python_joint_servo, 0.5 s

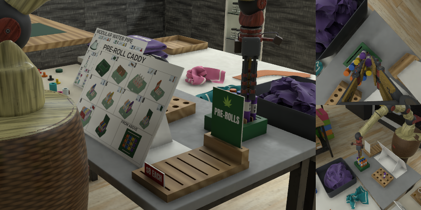R joints -6 41 21 66 -1 50 -142, 752 74 148, 2 -1 -100, -53 -85 0, 20. Torso joints 330. Base. Camera -61 -1024 598, 39 85 -35, 91 -42 0
arm.servo_j([-0.105, 0.719, 0.368, 1.158, -0.013, 0.874, -2.475])
arm.gripper.move(0.020)
torso.move(0.330)
base.move(0.000, 0.000, 0.000)

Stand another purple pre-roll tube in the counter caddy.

arm.servo_j([-0.106, 0.736, 0.375, 1.153, -0.016, 0.854, -2.472])
arm.gripper.move(0.014)
